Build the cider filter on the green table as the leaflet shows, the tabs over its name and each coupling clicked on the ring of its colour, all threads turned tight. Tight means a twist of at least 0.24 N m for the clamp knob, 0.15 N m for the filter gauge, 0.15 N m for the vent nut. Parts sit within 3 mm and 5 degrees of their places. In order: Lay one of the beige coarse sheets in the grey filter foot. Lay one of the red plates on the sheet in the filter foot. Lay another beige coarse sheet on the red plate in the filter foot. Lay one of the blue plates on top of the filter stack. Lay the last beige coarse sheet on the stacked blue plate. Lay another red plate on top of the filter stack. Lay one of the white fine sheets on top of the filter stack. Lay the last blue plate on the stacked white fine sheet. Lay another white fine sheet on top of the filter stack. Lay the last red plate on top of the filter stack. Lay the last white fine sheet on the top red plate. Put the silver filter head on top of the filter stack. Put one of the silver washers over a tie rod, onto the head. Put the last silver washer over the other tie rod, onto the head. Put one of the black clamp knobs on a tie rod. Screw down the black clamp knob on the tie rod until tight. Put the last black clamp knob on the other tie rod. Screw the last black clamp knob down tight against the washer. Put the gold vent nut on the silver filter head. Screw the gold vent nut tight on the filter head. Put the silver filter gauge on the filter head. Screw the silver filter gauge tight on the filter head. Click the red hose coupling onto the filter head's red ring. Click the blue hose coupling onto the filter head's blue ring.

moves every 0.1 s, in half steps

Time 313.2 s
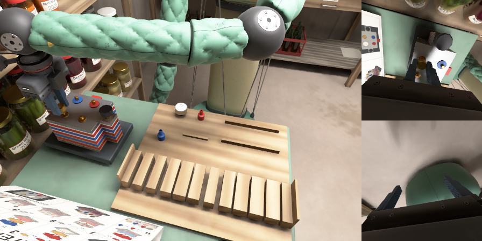C548 R471813490545587521490482598110e484645484 L416613362500600500526500597024e542567380

L503506502
L503506502
hold
hold
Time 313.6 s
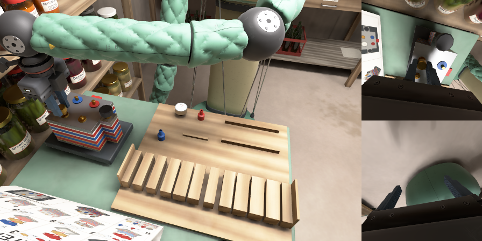C548 R471813490545587520490482598110e484645484 L416614362500600500526500597024e542568380

L502502501500538500500
L502502501500576500500e490478497
L502502501500604500500
L503502499500612500500
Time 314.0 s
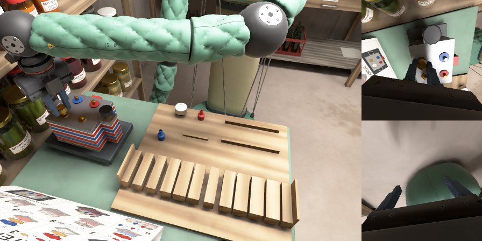C548 R471813490545587521490482598110e484645484 L416614362500600500572500570024e542565379

L503502499500618500500e491474495
L503502499500616500500
L503502499500618500500
L500502500499616502500e489478499
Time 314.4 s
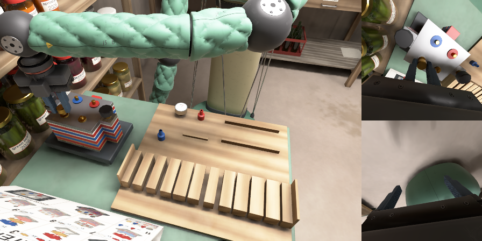C548 R471813490545587520490482598110e484645484 L416614362500600500600500494024e542560377

L500502500499620502500
L500502500499618502500
L500502500499618502500e489480499
L500502500499618502500
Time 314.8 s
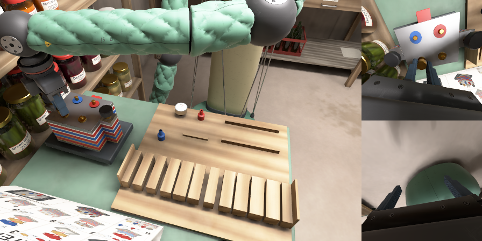C548 R471813490545587520490482598110e484645485 L416614362500600500564500423024e542555375

L500502500499620502500
L500502500499618502500e489488503
L500502500499618502500
L499502502499618502500e489486503
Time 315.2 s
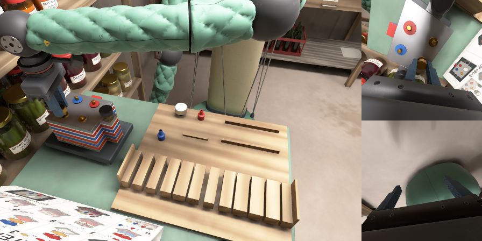C548 R471813490545587520490482598110e484645485 L416614363500600500486500401024e542552374

L501502503500620500500
L501504503500618500500
L501504503500620500500e488490505
L501504503500618500500
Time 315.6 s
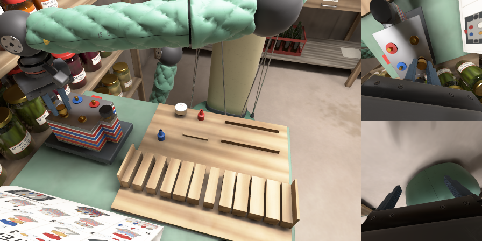C548 R471813490545587520490482598110e484645485 L416614363500600500418500443024e542548373

L502504501500618500500
L502504501500618500500e488490505
L502504501500620500500
L502504501500616500500
